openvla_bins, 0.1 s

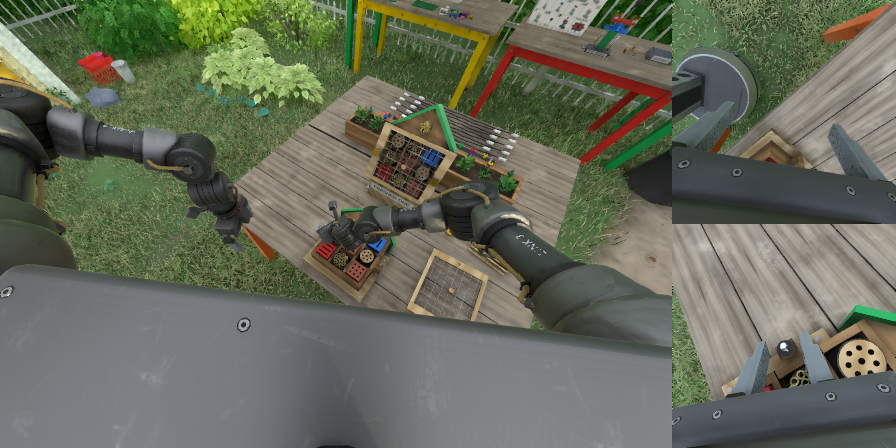R -38 8 838, -35 -11 93, 83 -49 26, 37. L -281 21 690, 1 48 88, 6 -88 48, 110. Base. Camera 846, 0 -48 -88

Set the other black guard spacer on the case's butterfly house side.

132 122 114 126 130 127 94 128 128 128 128 128 128 255 128 128 128
